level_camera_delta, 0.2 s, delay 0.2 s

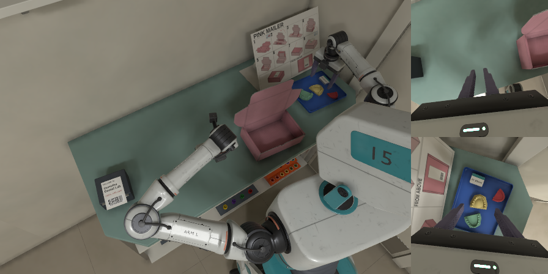R 571 961 930, 14 98 11, 62 0 -78, 93. L 22 877 465, -11 95 29, 93 0 37, 24. Base. Camera 1902, 0 85 53, 100 0 0

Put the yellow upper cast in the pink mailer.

R506547506500500500500 L500500500 B500500500
